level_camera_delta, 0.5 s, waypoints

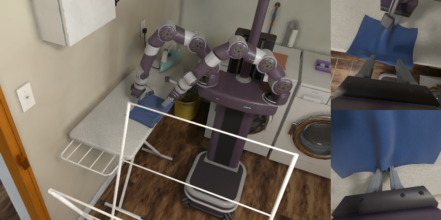R -119 1050 1360, -17 98 8, -43 0 -90, 23. L 61 971 1275, -50 84 21, 39 0 92, 59. Camera 1945, 3 63 78, 100 -5 0

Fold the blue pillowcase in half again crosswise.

R500504501500501500483 L499500499500500500500
